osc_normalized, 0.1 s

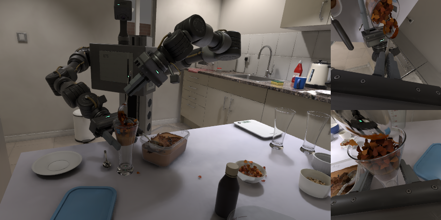R 604 339 112, 28 88 -38, 95 -30 0, 60. L 550 321 268, 31 -64 -71, 74 -30 60, 7. Camera 1111 634 404, -91 -30 -29, -33 94 6

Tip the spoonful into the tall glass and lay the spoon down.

[0.000, 0.000, 0.000, 0.000, 0.000, 0.000, 0.08, 0.006, 0.006, 0.003, -0.133, 0.006, 0.116, 1.00]
